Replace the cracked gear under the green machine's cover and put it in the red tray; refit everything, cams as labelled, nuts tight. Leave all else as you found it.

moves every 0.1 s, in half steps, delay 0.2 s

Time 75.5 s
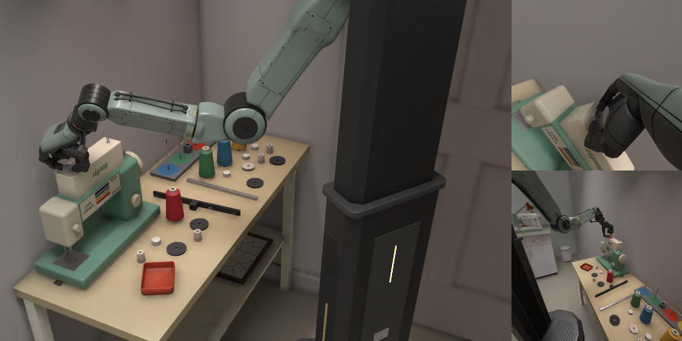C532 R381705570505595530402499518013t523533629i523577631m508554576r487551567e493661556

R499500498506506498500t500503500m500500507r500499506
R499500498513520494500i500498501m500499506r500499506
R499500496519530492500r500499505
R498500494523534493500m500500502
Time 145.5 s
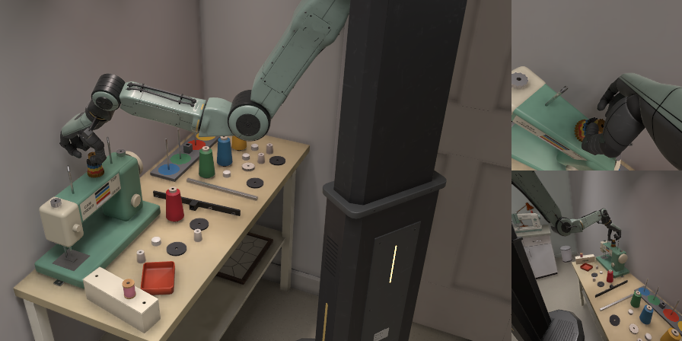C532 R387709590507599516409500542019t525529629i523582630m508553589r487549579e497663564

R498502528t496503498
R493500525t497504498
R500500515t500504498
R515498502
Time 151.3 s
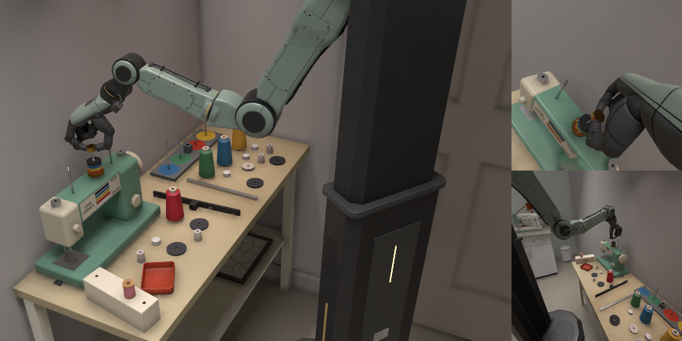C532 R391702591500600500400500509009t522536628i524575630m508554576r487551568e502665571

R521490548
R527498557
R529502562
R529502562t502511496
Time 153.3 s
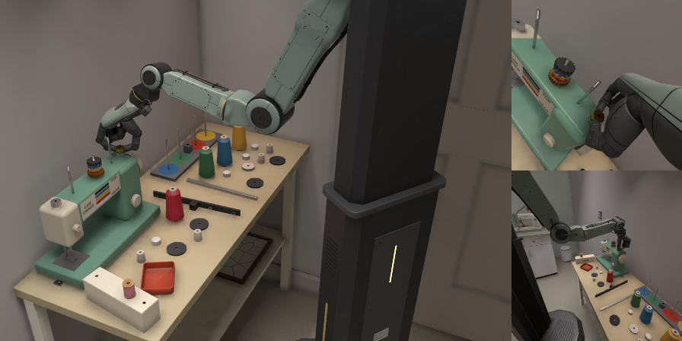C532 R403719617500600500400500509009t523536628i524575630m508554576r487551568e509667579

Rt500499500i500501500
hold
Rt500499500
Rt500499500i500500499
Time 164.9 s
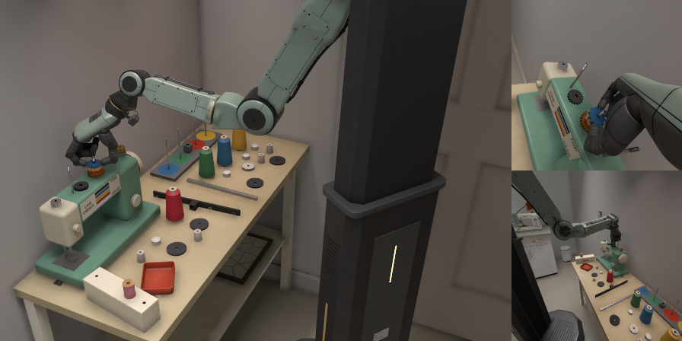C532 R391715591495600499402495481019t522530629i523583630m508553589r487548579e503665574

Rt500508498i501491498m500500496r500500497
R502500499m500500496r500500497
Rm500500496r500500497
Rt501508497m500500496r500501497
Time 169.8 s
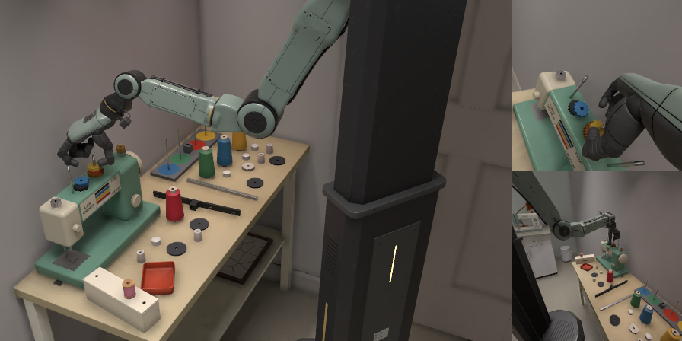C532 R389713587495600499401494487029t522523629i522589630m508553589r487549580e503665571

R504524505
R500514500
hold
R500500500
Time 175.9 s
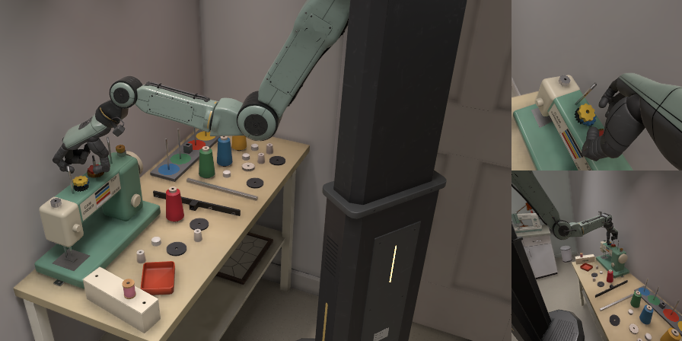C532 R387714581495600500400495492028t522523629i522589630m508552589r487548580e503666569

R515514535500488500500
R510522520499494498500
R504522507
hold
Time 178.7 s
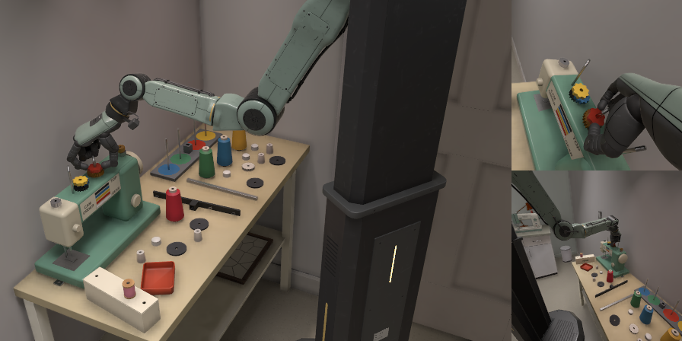C532 R391717591495600499402495481018t522530629i523581631m508554576r486550567e503665574

R500460500
R500474500
hold
hold
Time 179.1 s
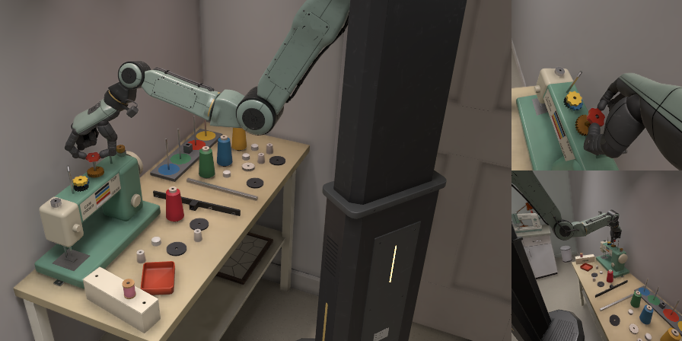C532 R390708591495600499402495481018t522530629i523581631m508554576r486552567e503665574

hold
R500484500
R499472496
R489478476500510500500
R479492456500522500500
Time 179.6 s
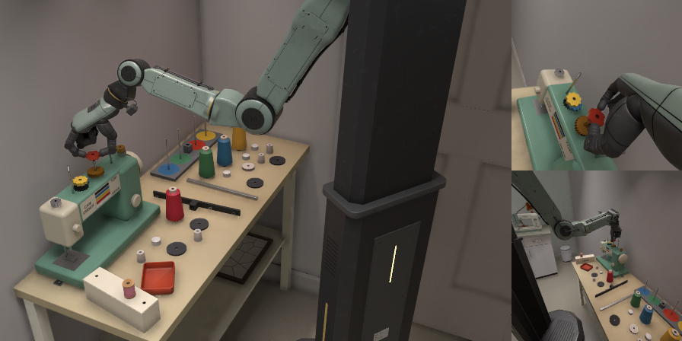C532 R390707591495600499402495481018t522530629i523581631m508554576r486552567e503665574

R474508447500524500500
R477522451500520500500
R486536467500512500500
R494546485501506502500
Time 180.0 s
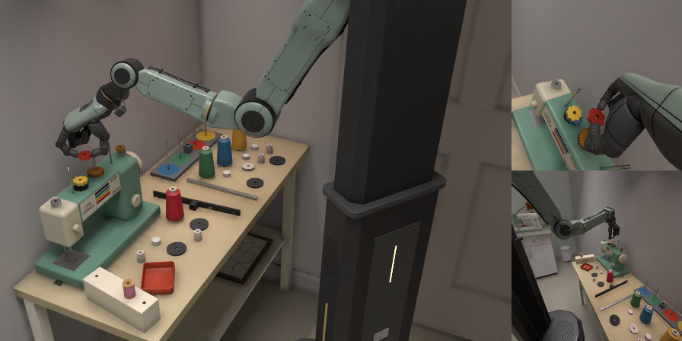C532 R386705583495600499400495494018t522530629i523581631m508554576r486552567e501665570

R499546496
R501536502t500506498i501493497
R501520502t500502499i500498499
R500506500t500499500i500501500
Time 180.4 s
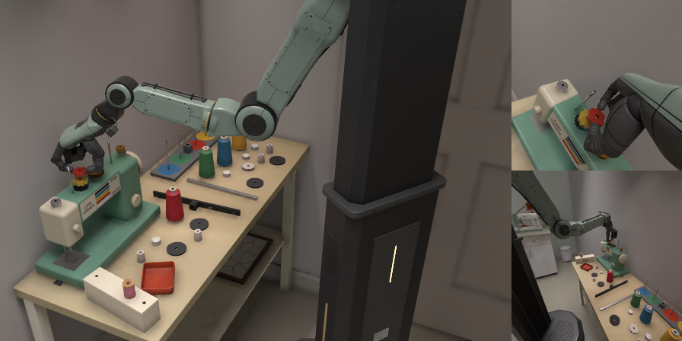C532 R384714578495600500400495500018t522530629i523581631m508554576r486552567e502665567

hold
Rt500498500
Ri500501500
Rt500496500i500503500
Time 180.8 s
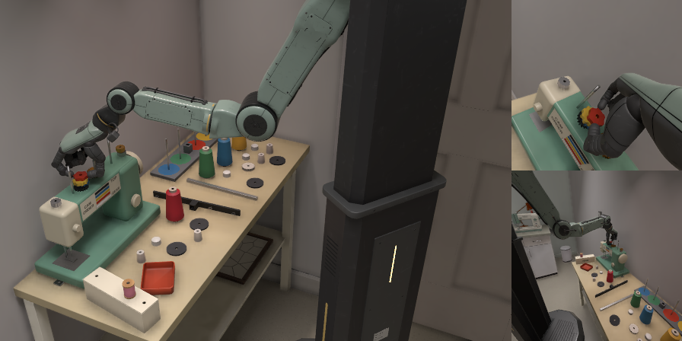C532 R384716578494600500400494500021t522529629i523583631m508554576r486552567e502665567

Rt500493500i499508499m500499504r500498503
Ri499506499m500498508r501497507
Rt500498500m500498509r501497508
Rm500499509r501498508
Ri500499500m500500506r500499505
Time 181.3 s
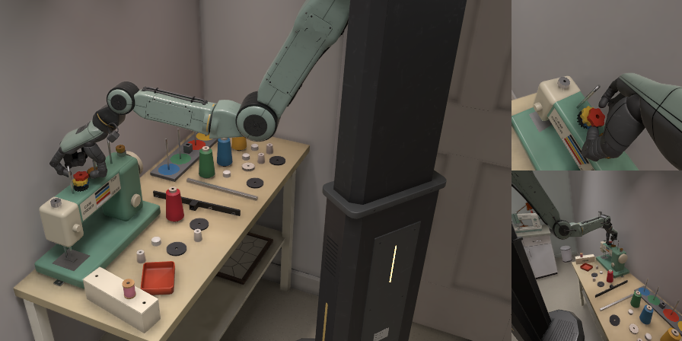C532 R384716578494600500400494500030t522522629i522590630m508553581r486549572e502665567

Rm500500504r500500504
hold
hold
R500480500
R503466503500498500500t499498502i499502502
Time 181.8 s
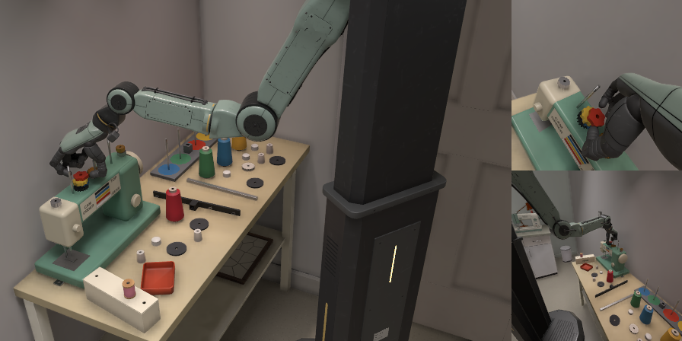C532 R384716578494600500400494500028t522523629i522589630m508552589r487548579e502665567

R513474523500490500500
R524492545500480500500
R527502555500476500500m500500501
R524510551499476498500
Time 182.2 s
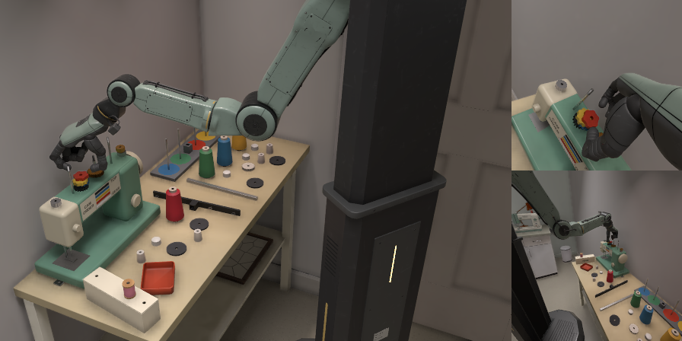C532 R386712580494600500400494497030t522522630i521591632m508552589r487548580e503665568

R514526533499486498500
R506542513
R502544499
R501534498t500502498i500498498
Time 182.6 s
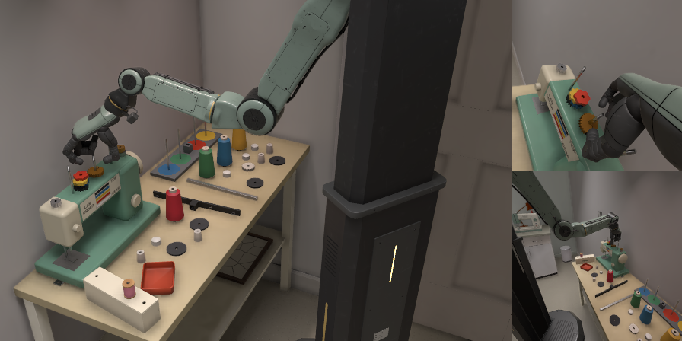C532 R390714591495600499402494481031t521521631i521591632m508552590r487548580e503665574

R500518500t500502499i500498499m500500499
R501508502t500505499i500495499m500500497r500500498
Rt500500501i500499500m500501500r499500500
Rt501503499i501496499m500500499r500500499
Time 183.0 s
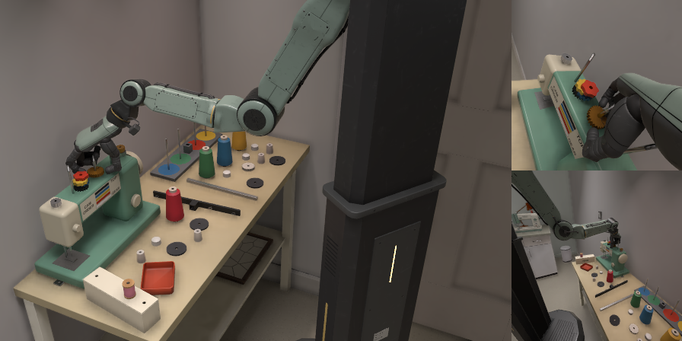C532 R391722590495600499402495481029t521523629i522590631m508552590r487548580e504665574

Rt500499499m500500502r500500501
Rt501502499i501495500
Rt500505499i499500500
Rt501508500i500501500
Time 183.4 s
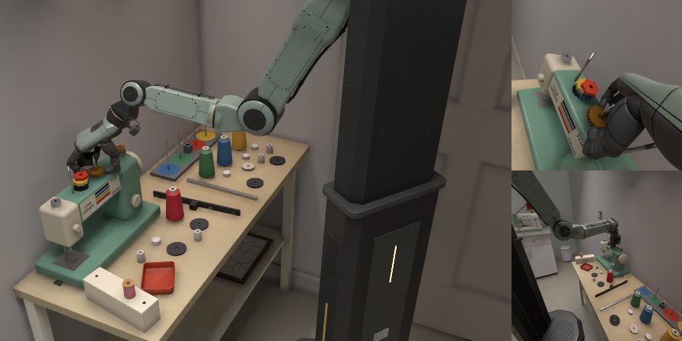C532 R391722591495600499402495481025t522525629i523586630m508552589r487549579e504665574

Rt500501499i500498499
Rt500502499i501492498m500500497r500500498
Rt500505498i501489497m500499496r500500496
Rt501508498i502490497
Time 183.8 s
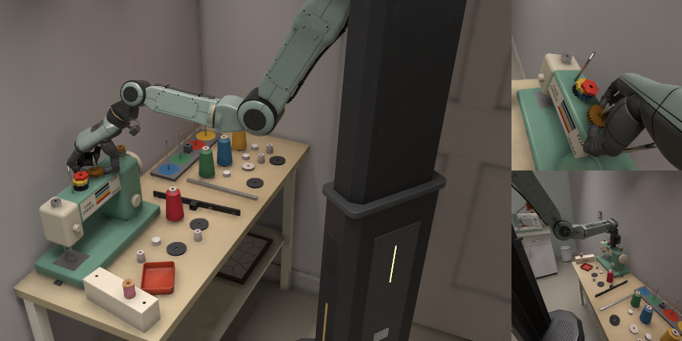C532 R391722591495600499402495481022t522528629i522587631m508552590r487549579e504665574

Rt501509498i502490497m500500496r500500496
Rm500500496r500500497
Rm500500496r500500497
Rm500500496r500501497
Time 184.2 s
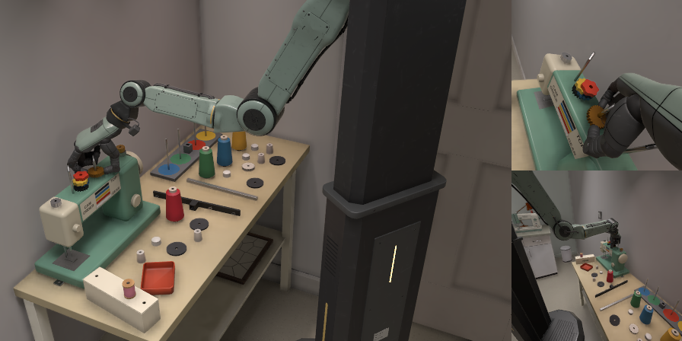C532 R390722591495600499402495481022t522527629i523584630m508551586r487549575e503665574

hold
Rm500500496r500501497
R500498500
R500492500m500501497r500501497
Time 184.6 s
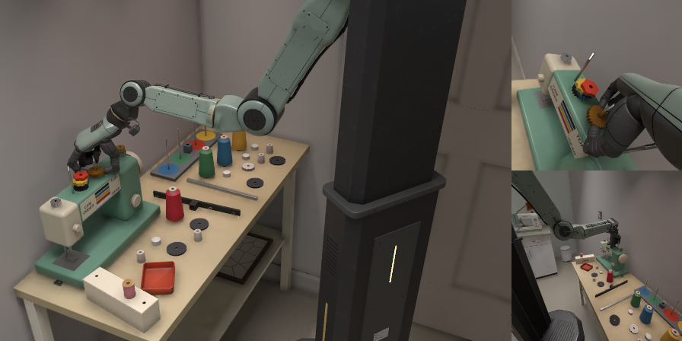C532 R390722591495600499402495481022t522527629i523584630m508552580r487549572e504665574

R500474500
R502458499
R500450500m500501499r500501499
R500450500
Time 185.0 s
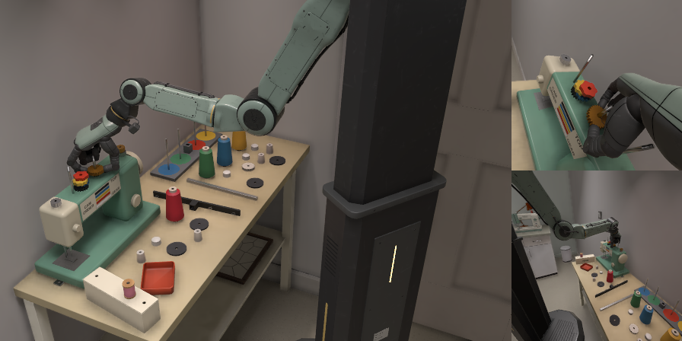C532 R390720591495600499402495481022t522527629i523584630m508553577r487550568e504665574

R500448500
R500448500
R500448500
R501446496
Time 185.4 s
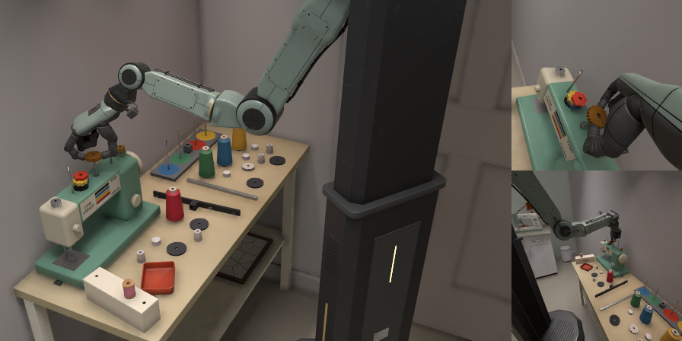C532 R390708591495600499402494481022t522527629i523584630m508554576r486551567e503665574

R506450479
R513460459
R521480431
R528498412
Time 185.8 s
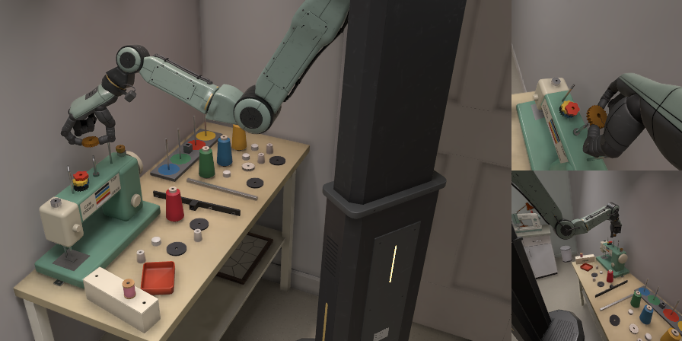C532 R391697589495600499402494481022t522527629i523584630m508554576r486551567e502664574

R532506405
R533508409
R537518422498506501500
R539528436498514499500
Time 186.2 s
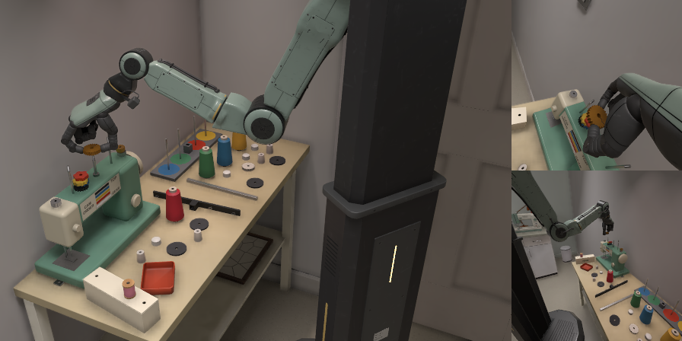C532 R397695571495600499402495481022t522527629i523584630m508554576r486551567e508668566

R540532453499524498500
R540534467499532498500
R541540475498534499500
R542544479499534498500
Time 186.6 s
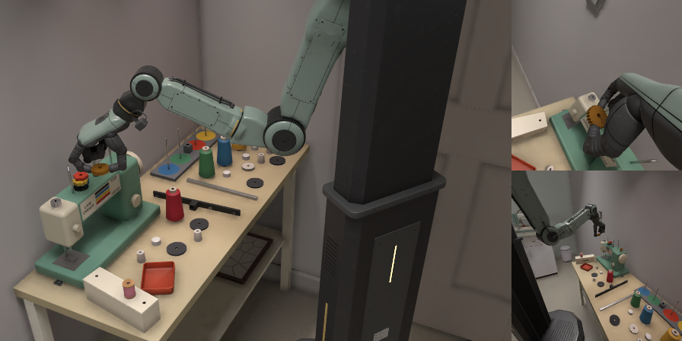C532 R405700556495600499400495492022t522527629i523584630m508554576r486551567e519672560

R544546481499534498500
R544546481499534498500
R544546481499534498500
R544544479499536498500
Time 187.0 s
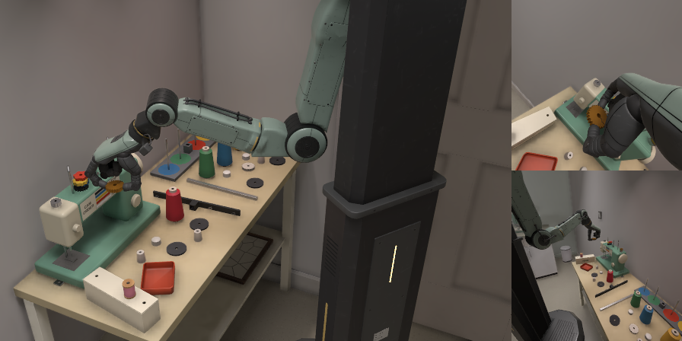C532 R415709551496600500402496519022t522527629i523584630m508554576r486551567e531675558

R544546479499536496500
R542544481499534496500
R544546481499534498500
R542544481499534498500
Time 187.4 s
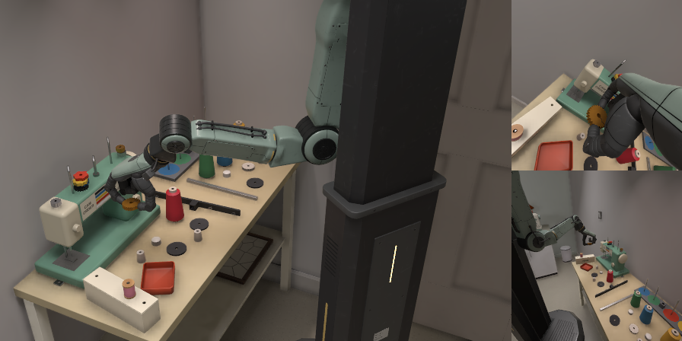C532 R425719547497600500411498545022t522527629i523584630m508554576r486551567e538675557

R540548482499536496500
R535552483499534496500
R527564486499524498500
R520580490499512498500
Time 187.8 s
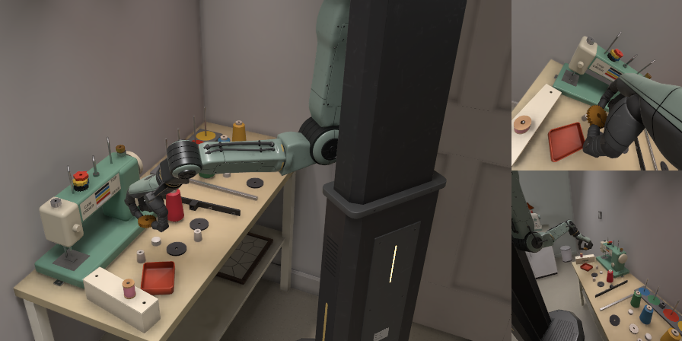C532 R434730542499600500426499567022t522527629i523584630m508554576r486551567e540676557

R511590497500506500500
R504588499
R502554499
R500516500
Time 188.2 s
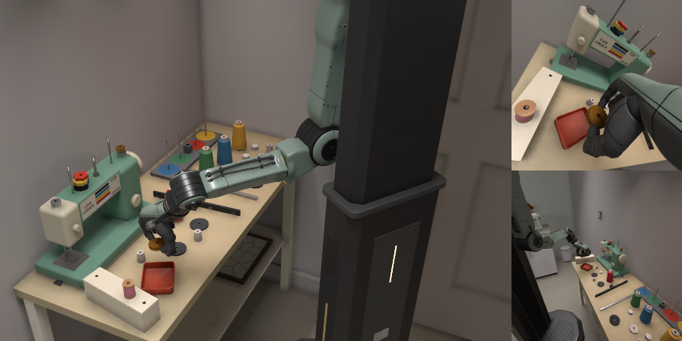C532 R439747540500600500435500576022t522527629i523584630m508554576r486551567e539676556

hold
hold
R498526501490498480500
R496554501480496460500
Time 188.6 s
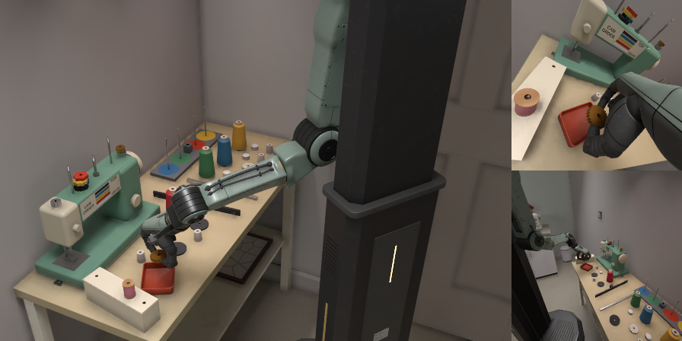C532 R439754540500600500435500576022t522527629i523584630m508554576r486551567e538675555

R492560502477496457500
R494556502478496463500
R498548501487498477500
R501540502
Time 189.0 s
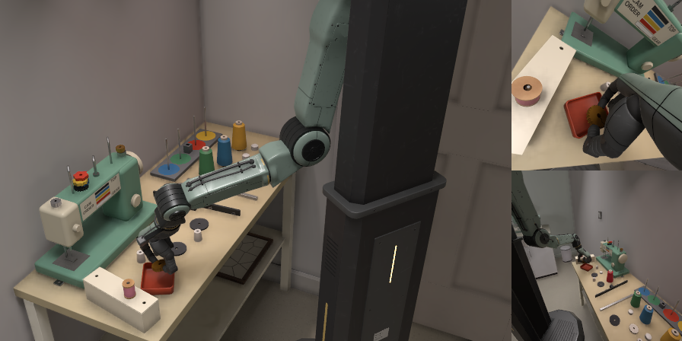C532 R439764540523597488436524573022t522527629i523584630m508554576r486551567e527674553

R502530501
R502520499
R499510498
hold
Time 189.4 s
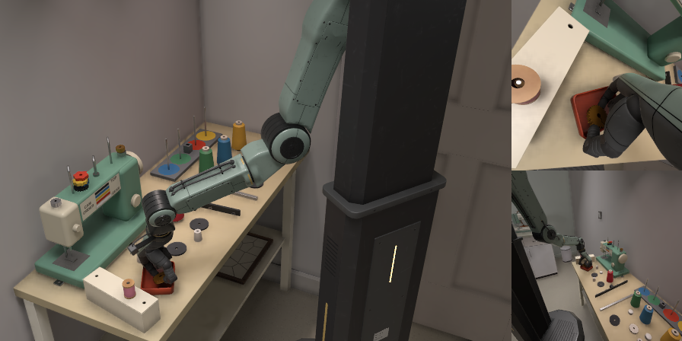C532 R440773540533593483439535571022t522527629i523584630m508554576r486551567e517671551

hold
Rt501507498i501493498
Rt500502499i500497499
Rt500499500i500501500
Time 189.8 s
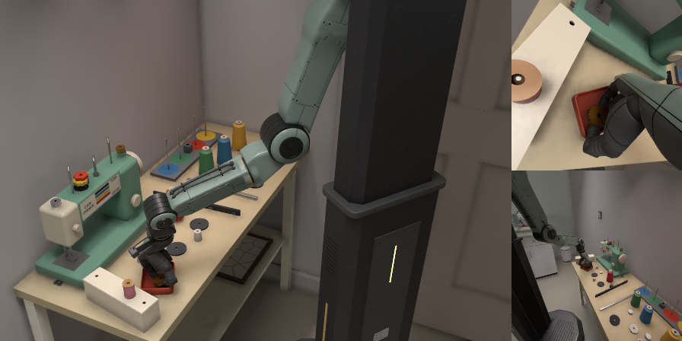C532 R440774540532593483439534571022t522527629i523584630m508554576r486551567e517671551

hold
Rt500499500
Rt500499500i500501500
Rt500497500i500503500
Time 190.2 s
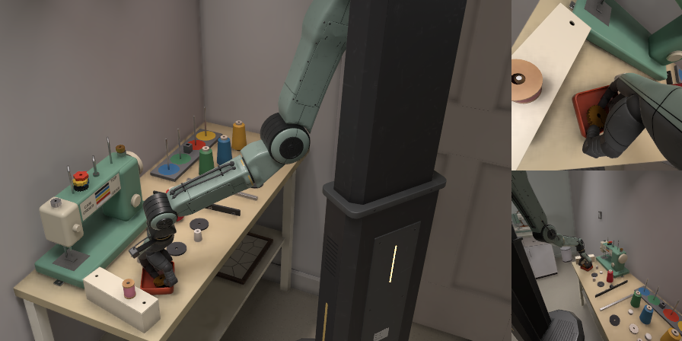C532 R440774540532593483439534571024t522526629i523585630m508554576r486551567e517671551

Rt499496499i499504500
hold
Rt500499500i500504501
Rt500501501i500503501
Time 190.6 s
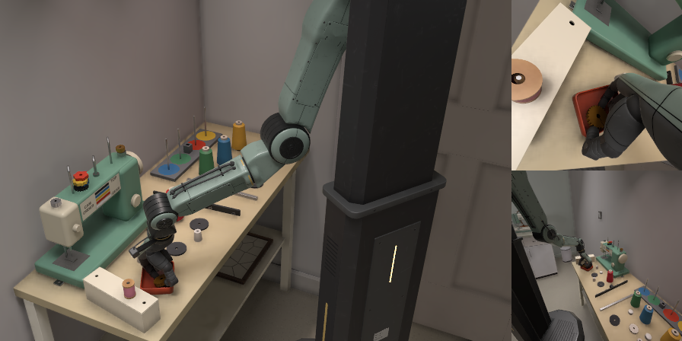C532 R440774540532593483439534571027t522524629i523586630m508554576r486551567e517671551

hold
Rt500501500
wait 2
R500476500504502507500
R502450499509502516500
R508436500514502527500m500499505r500498505
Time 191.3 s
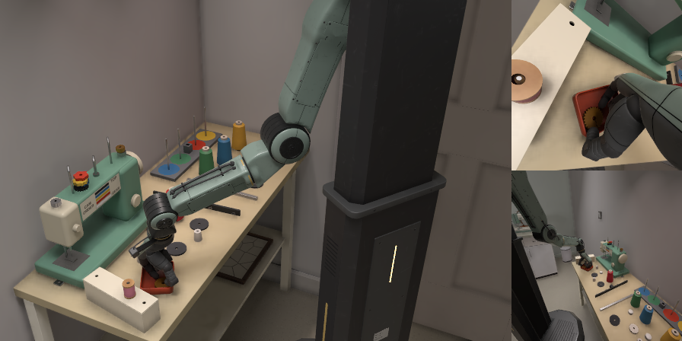C532 R440774540532593483439534571029t522523629i523588630m508554576r486551567e517671551

R511430501519502536500i500499500m500500507r500499506
R518436520519504534500m500501508r500499506
R524450545514506527500m500500507r500499507
R529474571509506516500m500499506
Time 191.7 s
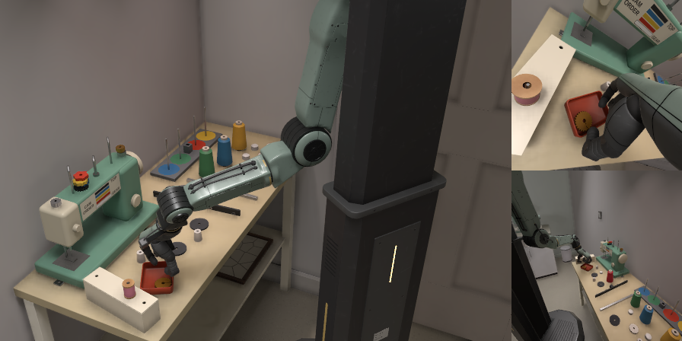C532 R440763540517598491436518575029t522523629i522590631m508553578r487550570e532675554

R533492590504506505500m500499505r500499505
R536500600502508501500
R539500601502508501500
R538502599502508501500
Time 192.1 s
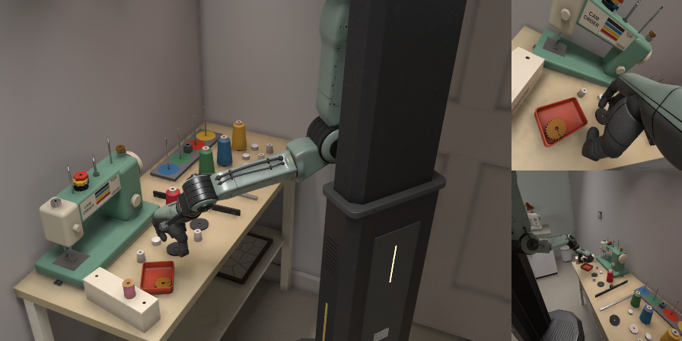C532 R445754555500600500438500578029t522523629i522589631m508552588r487549578e548676559

R538502599502508499500
R538500599502508499500
R538500599504508501500
R537500597504506501500
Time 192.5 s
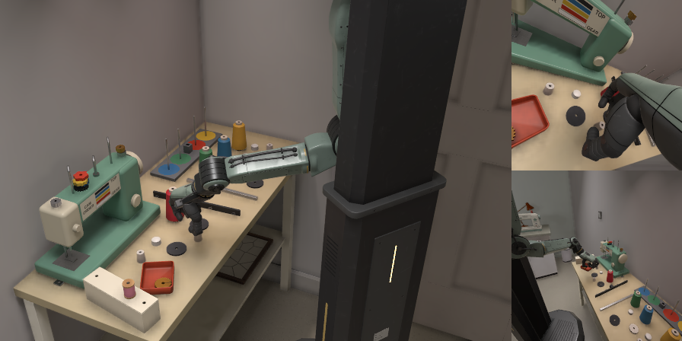C532 R454754577500600500442500582029t522523629i522589631m508553589r487549580e558675560

R536500598502506501500
R535502596504508501500
R534502594504508501500
R535500596502508501500
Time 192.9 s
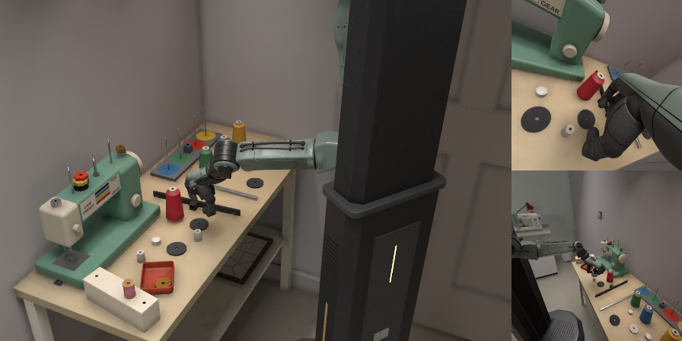C532 R462754599499600500447499585029t522523629i522589631m508553589r487549580e563674555

R536500600504508499500
R539500601504508499500
R538500599502508501500
R536500600504508501500
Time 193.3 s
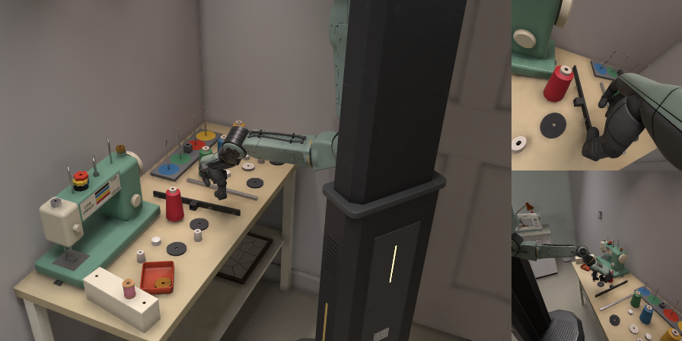C532 R470755620499600501452498587029t522523629i522589631m508553589r487549580e559675551

R537500602504508499500
R537500602502508499500
R537500602502508499500
R537500602504508499500
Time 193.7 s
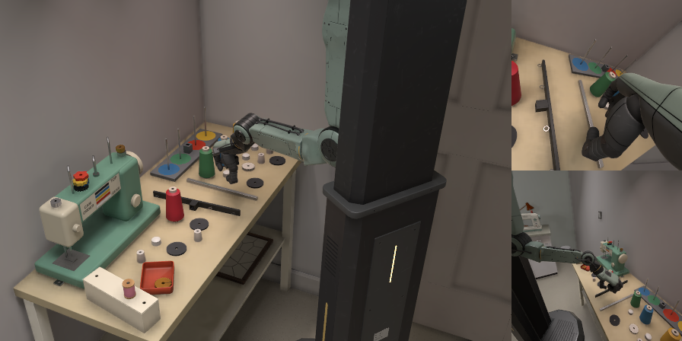C532 R478755642498600502457497590029t522523629i522589631m508553589r487549580e551676553

R536500600504508499500
R538500599502508499500
R538500599502506499500t499499501i499501501
R534510592502506499500t499498502i499502502
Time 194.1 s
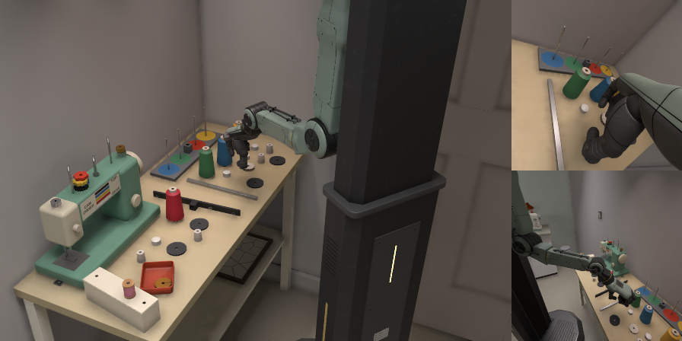C532 R486755664498600503462496592029t522523629i522589631m508553589r487549580e544676564

R527530576502506499500
R517548549
R508560521502502499500
R501548504
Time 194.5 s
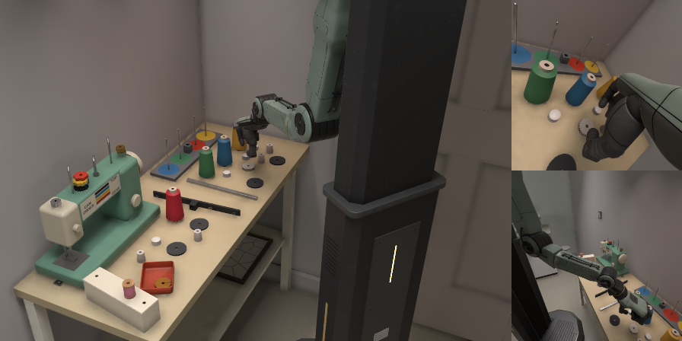C532 R493758684497600504466496594031t521522631i521591633m508553589r487549580e539673580

R499520498
hold
hold
R500502500
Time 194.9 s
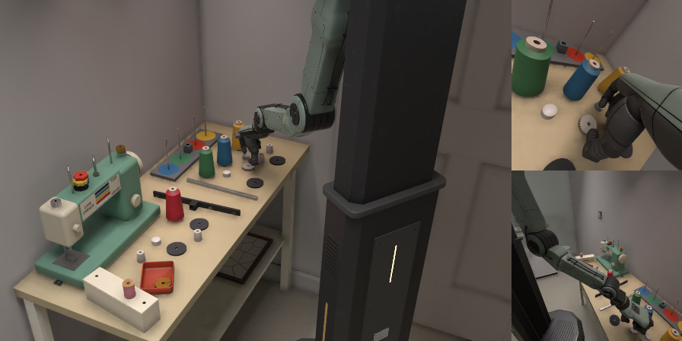C532 R494767687498600504467495594032t521521631i521591633m508553590r487549580e537672586

R501518504
R502532506
R501538504
R501540502
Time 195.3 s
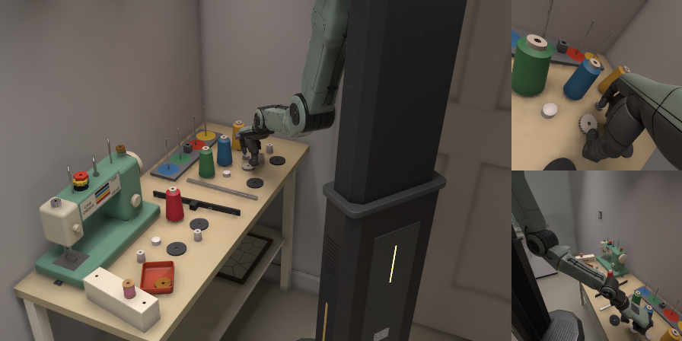C532 R495769687498600504467495594032t521521631i521591633m508553590r487549580e536671587

R501534502
R502524499t501502498i501499498
R501514498501500498500t500502499i500499500
Rt500505499i500497500m500500497r500500498
